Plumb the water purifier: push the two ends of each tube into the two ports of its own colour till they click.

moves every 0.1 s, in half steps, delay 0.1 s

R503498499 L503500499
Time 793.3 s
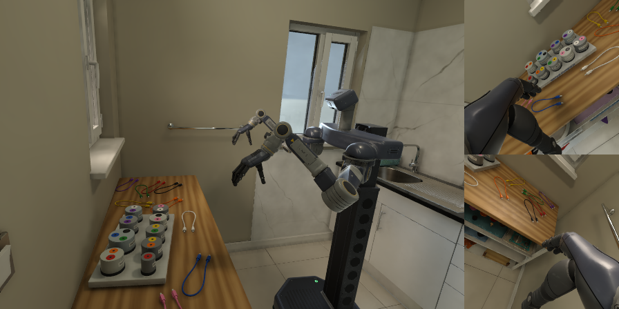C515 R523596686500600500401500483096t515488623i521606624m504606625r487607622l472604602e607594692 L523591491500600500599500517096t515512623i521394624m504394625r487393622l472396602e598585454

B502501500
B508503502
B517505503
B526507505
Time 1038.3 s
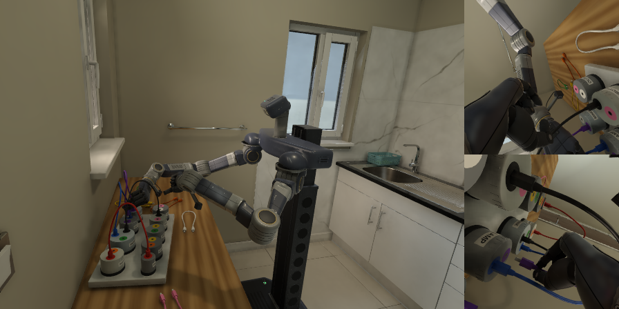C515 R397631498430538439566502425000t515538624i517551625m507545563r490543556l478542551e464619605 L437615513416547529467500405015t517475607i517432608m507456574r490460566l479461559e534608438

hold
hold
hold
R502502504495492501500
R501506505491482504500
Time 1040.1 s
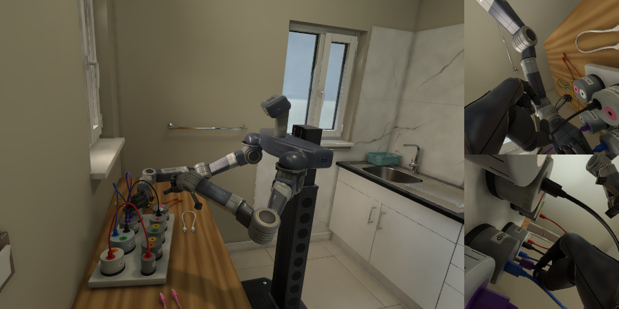C515 R397634499443527422581499441000t515538624i517551625m507545563r490543556l478542551e466622598 L437615513416547529468500405015t517475607i517432608m507456574r490460566l479461559e534608438

R496498519 L497500512 B500500506
R494500522498504499500 L495500516500504500500 B500500509
R494500527498504499500 L495500520500504500500 B500500511
R493500533500506500500 L494498527500506500500 B500500513
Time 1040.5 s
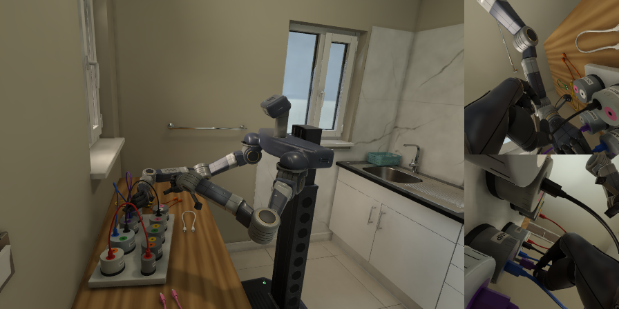C515 R397634499443527422581498441000t515538624i517551625m507545563r490543556l478542551e465623598 L437615513416547529468500405015t517475607i517432608m507456574r490460566l479461559e534609439

R490498538500506500500 L493498528500506500500 B500500515
R488498541500506500500e500504528 L491498532500506500500 B500500517
R488498544500506500500e500504532 L490498533500506500500 B500500518
R486498548499508502500e503508534 L488498537500508500500 B500500520
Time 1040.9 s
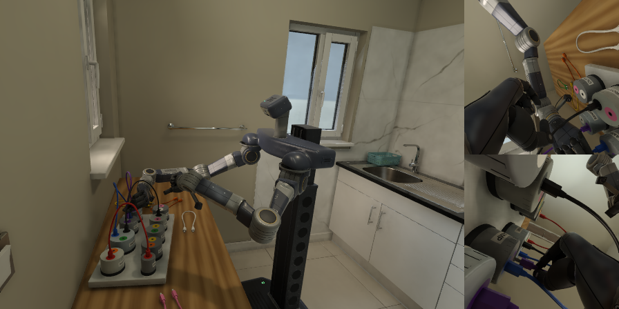C515 R397634499443527422581499441000t515538624i517551625m507545563r490543556l478542551e464625600 L437615513417547529468500405015t517475607i517432608m507456574r490460566l479461559e534609440

R484498551499508502500 L489500540500510500500 B500500521
R485498554500508500500 L489500540500508500500e468496519 B500500522
R485498554500508500500 L488498541499508502500e468494519 B500500522
R484498556500510500500 L488498541499510502500e468494519 B500500523
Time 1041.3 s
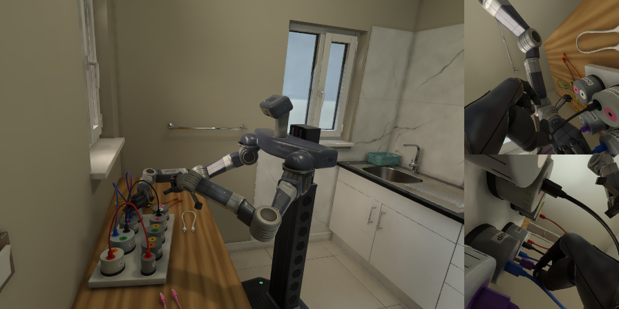C515 R397634499443527422581499441000t515538624i517551625m507545563r490543556l478542551e463627601 L437615513417547528468500405015t517475607i517432608m507456574r490460566l479461559e535608441

R484498556500510500500 L487498543500510500500 B500500524
R484498556500508500500 L487500543500508500500 B500500524
R484498556500508500500 L488498541500508500500 B500500523
R482498555500510500500 L489500540500510500500 B500500523
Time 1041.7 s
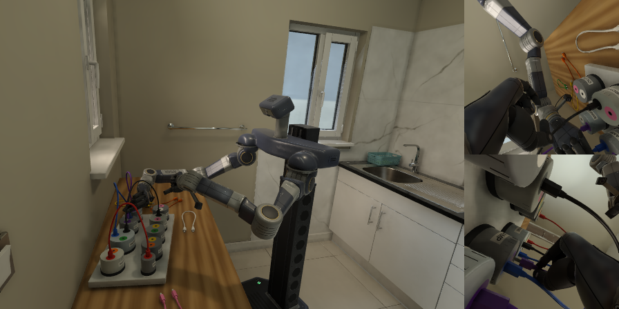C515 R397634499443527422581499441000t515538624i517551625m507545563r490543556l478542551e461630602 L437615513416547528468500405015t517475607i517432608m507456574r490460566l479461559e537607444

R484498551500510500500e507504532 L489500540500510500500e469498521 B500500522
R485498549500508500500e505502531 L489498540502508501500e470496520 B500500521
R486498548500506500500e507504527 L489498535502508501500e473496519 B500500520
R488500544500506500500e508506523 L490498533500508500500 B500500519
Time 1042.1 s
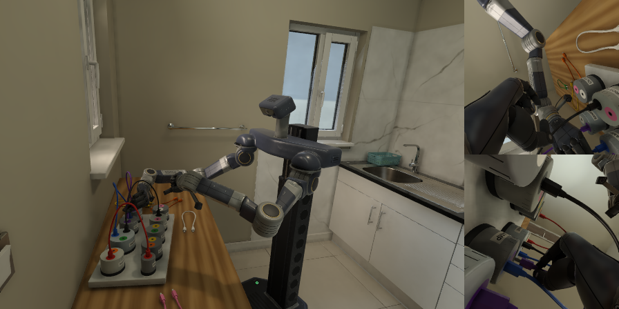C515 R397634499443527422581498441000t515538624i517551625m507545563r490543556l478542551e461631602 L437615513416547529468500405015t517475607i517432608m507456574r490460566l479461559e538606445

R489498540500506500500e508504523 L492498530499506502500 B500500518
R491498536500506500500 L493498528500506500500 B500500516
R492500530500506500500 L493500524500506500500 B500500514
R494498527500504500500 L495498520 B500500511
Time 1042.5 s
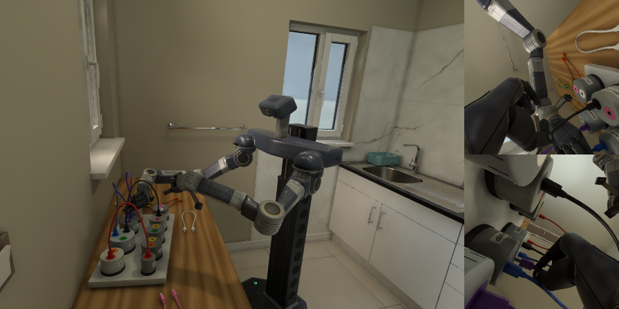C515 R397634499444527422581498441000t515538624i517551625m507545563r490543556l478542551e460633602 L437615513417547529468500405015t517475607i517432608m507456574r490460566l479461559e539606447

R494498522500504500500 L497498517500502500500 B500500509
R495498516 L499498513500502500500 B500500507
R499498509 L500498507500502500500 B500500505
R501498505 L501498503 B500500503
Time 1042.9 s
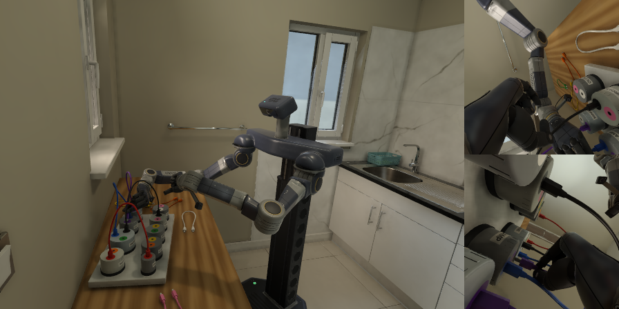C515 R397634498444527422581498441000t515538624i517551625m507545563r490543556l478542551e460634601 L437615513416547528468500405015t517475607i517432608m507456574r490460566l479461559e540606449

hold
hold
hold
R502504501
R501510503
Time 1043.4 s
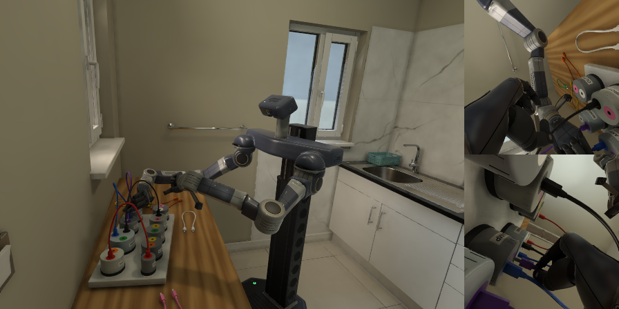C515 R397635498444527422581498441000t515538624i517551625m507545563r490543556l478542551e460634601 L437615513416547528468500405015t517475607i517432608m507456574r490460566l479461559e540605449

R502514501
R502514501
R502512501
hold
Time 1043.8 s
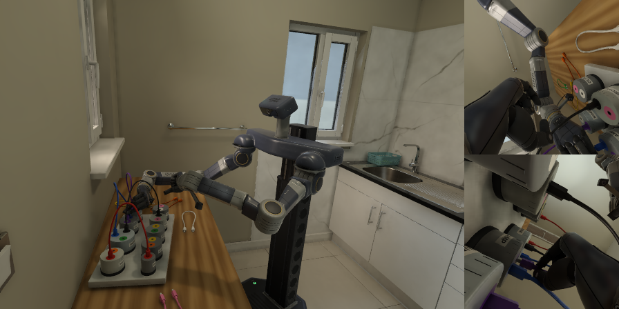C515 R397636499444526422581498441000t515538624i517551625m507545563r490543556l478542551e461635601 L437615513416547528468500405015t517475607i517432608m507456574r490460566l479461559e540605449

hold
hold
R501514503
R500522504
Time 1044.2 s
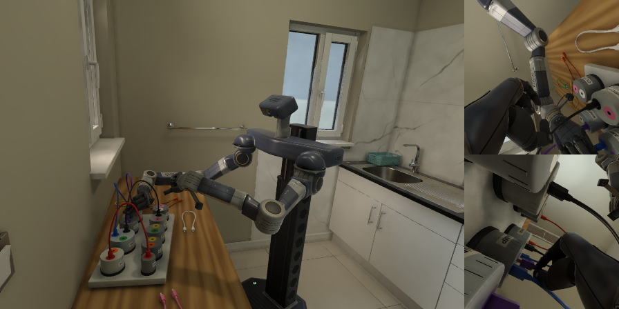C515 R397637499444526421581498441000t515538624i517551626m507545563r490543556l478542551e461635601 L437615512416547528468500405015t517475607i517432608m507456574r490460566l479461559e540606449

R500526504t503525490
R498526503
R498526503
hold
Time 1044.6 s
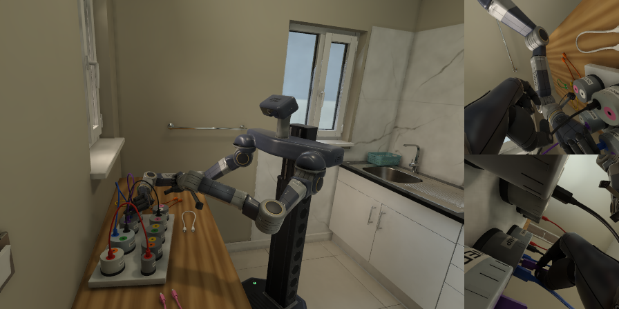C515 R397638499444525421581499441000t512540624i516552626m507545563r490543556l478542551e462636601 L438615513416547528468500405015t517475607i517432608m507456574r490460566l479461559e540606449

hold
Rt506522491
hold
R496528502
R495536504
R493538505
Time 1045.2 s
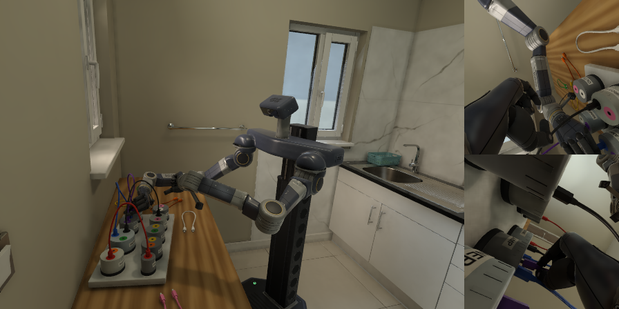C515 R397639499444525421581498442000t511541623i516553626m507545563r490543556l478542551e462636600 L438615512416547528468500405015t517475607i517432608m507456574r490460566l479461559e540606449

R489538507
R485538510
R481540512t510519492
hold
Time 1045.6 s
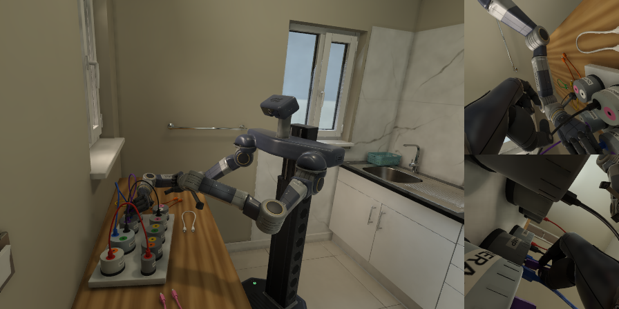C515 R397640500444524421582498442000t507544622i516555626m507545563r490543556l478542551e462636599 L438615512416547528468500405015t517475607i517432608m507456574r490460566l479461559e540606449

hold
Rt510518493
hold
hold
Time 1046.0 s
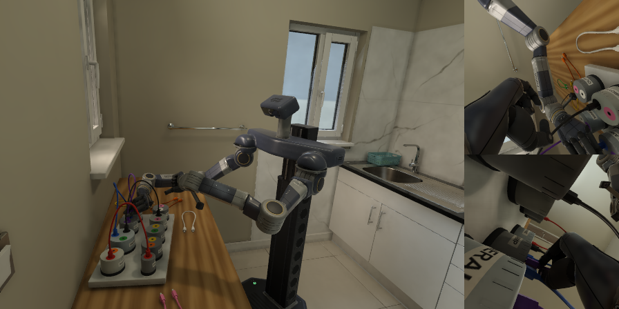C515 R396640500444524421581498442000t507544622i516555627m507545563r490543556l478542551e462636599 L438615512416547528468500405015t517475607i517432608m507456574r490460566l479461559e540606449

hold
hold
R484540512
R482544515
R478546518
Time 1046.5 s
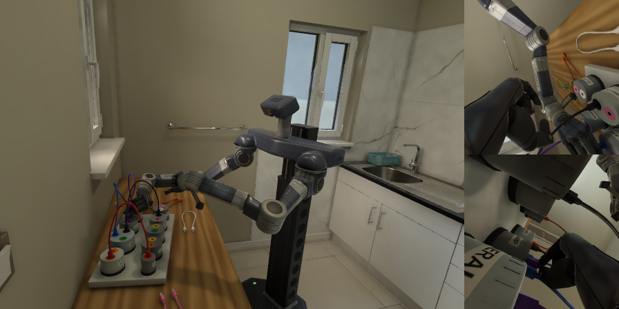C515 R396640500444524421581498442000t506545622i516556627m507545563r490543556l478542551e462636599 L438615512416547528468500405015t517475607i517432608m507456574r490460566l479461559e539606449

R476546518
R476546518i506469486
hold
hold
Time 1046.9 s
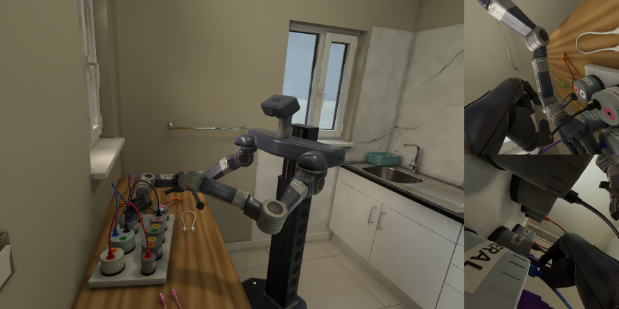C515 R395640501445524420582498443000t506547621i515558627m507545563r490543556l478542551e461636599 L439614512416547528468500405015t517475607i517432608m507456574r490460566l479461559e540606449

R482550515
R484552516
R488554514
R490554510
R490554510
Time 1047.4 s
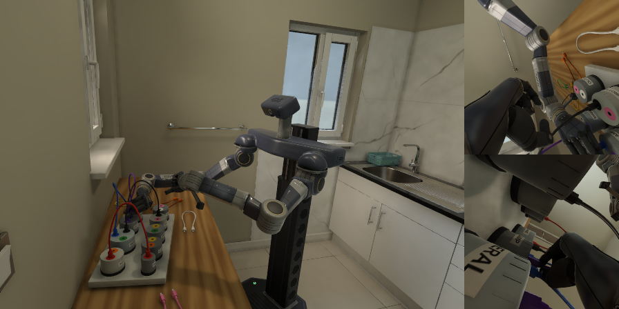C515 R396640501444524420582498442000t506547621i515558627m507545563r490543556l478542551e462637599 L439614512416547528468500405015t517475607i517432608m507456574r490460566l479461559e539606449

hold
R492504502500500500500
R492504502
hold
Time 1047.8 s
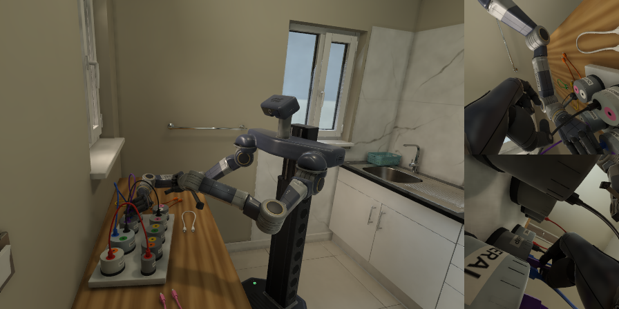C515 R396640500444524421581498442000t506547621i516557627m507545563r490543556l478542551e462637599 L438615512416547528468500405015t517475607i517432608m507456574r490460566l479461559e539606449

hold
hold
hold
hold
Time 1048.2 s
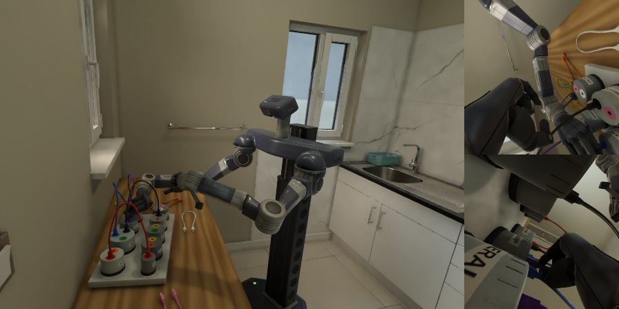C515 R396640500444523420582497442000t507546622i516556627m507545563r490543556l478542551e462637599 L438615512416547528468500405015t517475607i517432608m507456574r490460566l479461559e539605449

hold
hold
L499502502
L496504502
hold
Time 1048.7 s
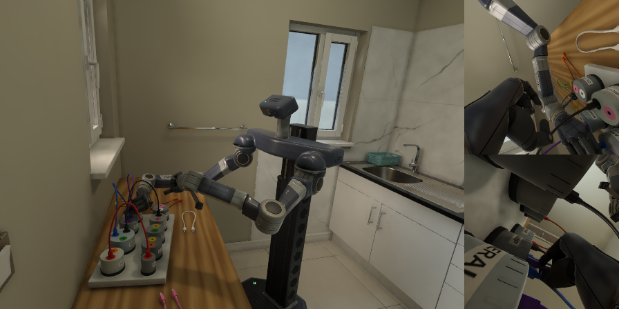C515 R396640500444523420582497442000t507546622i516556627m507545563r490543556l478542551e462637599 L437615512416547528468500405015t517475607i517432608m507456574r490460566l479461559e539606449

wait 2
R491518508503500499500
R490526510
R488534514504502498500
R487542515506502497500
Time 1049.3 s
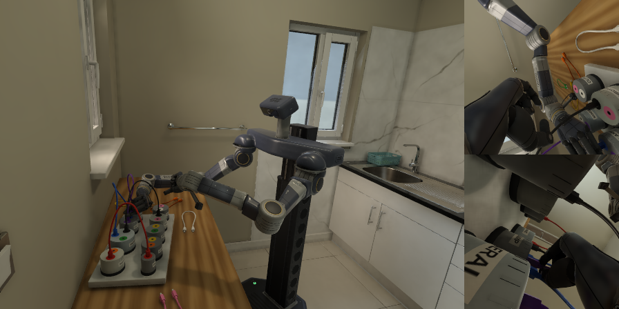C515 R396640500445523420582497443000t506546621i516556627m507545563r490543556l478542551e462637599 L438615512416547528468500405015t517475607i517432608m507456574r490460566l479461559e539606449

R484550516
R483558518508502498500
R480564519509502496500
R478570522e501500503
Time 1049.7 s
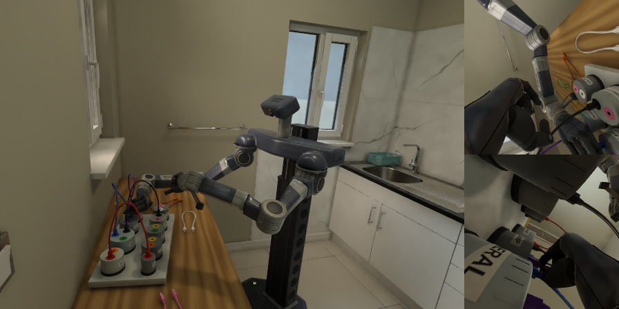C515 R396640501444523420582498442000t505547621i515558627m507545563r490543556l478542551e462637598 L438615512416547528468500405015t517475607i517432608m507456574r490460566l479461559e539606449

R473572523 L489504503
R468572528
R490508501500500500500
Ri507464485 L488506500
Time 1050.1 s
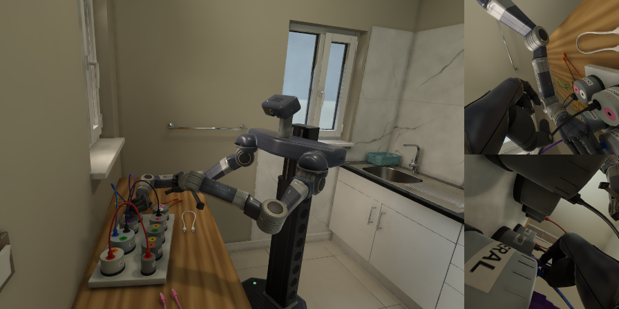C515 R395641501445523420582497443000t504550620i515562628m507545563r490543556l478542551e461636598 L439615512416547528468500405015t517475607i517432608m507456574r490460566l479461559e539606449

hold
hold
R491512511
R491512508
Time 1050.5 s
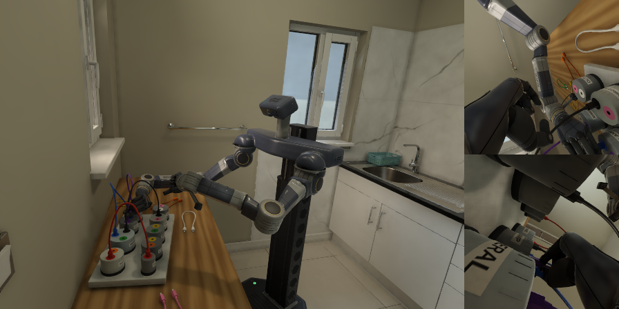C515 R395640500445522420582496443000t506548621i516558627m507545563r490543556l478542551e462637598 L437615513416547528468500405015t517475607i517432608m507456574r490460566l479461559e539606449

R491510508
R493508508
hold
hold
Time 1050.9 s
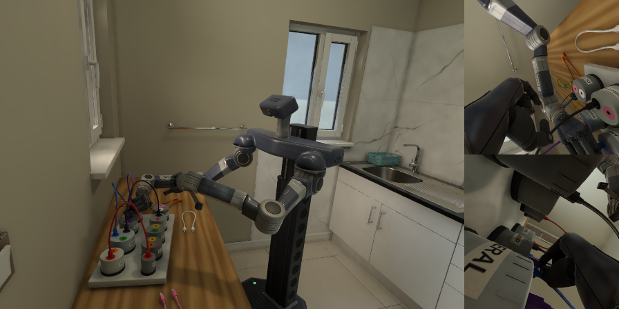C515 R395640500445522420582497443000t506548621i516557627m507545563r490543556l478542551e462637598 L437615512416547528468500405015t517475607i517432608m507456574r490460566l479461559e539606449

hold
hold
R501506505508502498500
R510504503511504497500e495490516
R507504504508502498500e496490511
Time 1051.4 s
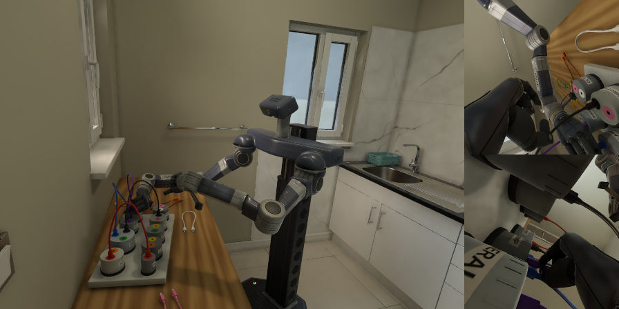C515 R396640500444525421581498442000t507547621i516556627m507545563r490543556l478542551e462637599 L437615512416547528468500405015t517475607i517432608m507456574r490460566l479461559e539606449

hold
hold
hold
hold
hold
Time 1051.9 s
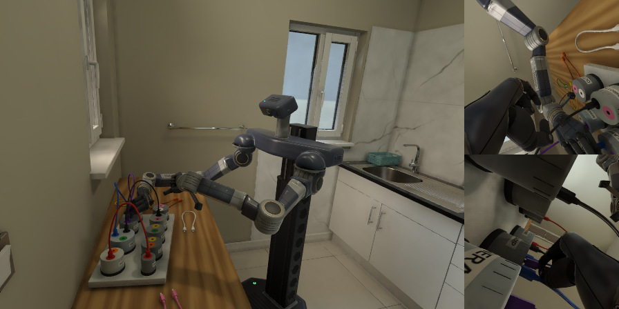C515 R397640500444527422581498441000t507546622i516555626m507545563r490543556l478542551e462636601 L437615512416547528468500405015t517475607i517432608m507456574r490460566l479461559e539606449

R496508507t509515494i505472488
R493508508t509507497i503482492m500499503r500499502l500499501
R493508508t508492502i500499498m500499506r500498506l501498505
R493508508504502500500t508483503i499513500m500497509r500499506l501497506
R496506507510500494500t508481503i499512499m500499507r500499505l501498507
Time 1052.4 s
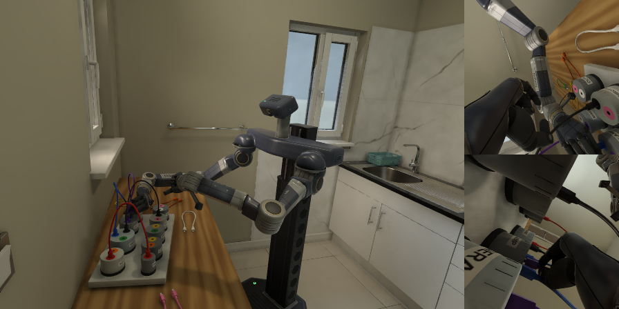C515 R396640500444527421581498442000t508545622i516555626m507544565r490542558l478541552e462636600 L437615512416547528468500405015t517475607i517432608m507456574r490460566l479461559e540606449

R497502510518500489500t506480502i499512499m499501504
R496494511524500486500t507482502i500504499m499500502r500500502
R496490511526500483500t506482502i500501500m500500502r500500502
R495488513524502482500t505483502i500498501m500500502r500500502l500500501
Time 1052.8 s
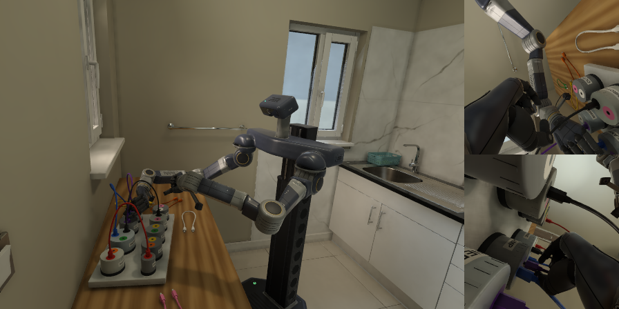C515 R398640500447542426581500442007t515533623i515567625m506543573r490541564l479539559e457629600 L437615512416547528468500405015t517475607i517432608m507456574r490460566l479461559e540606449

R494488515521502487500t503484501
R493490517513500494500t501485501r500499501 L501498505
Rt499485501r500499501
R490490517500502500500t497485501
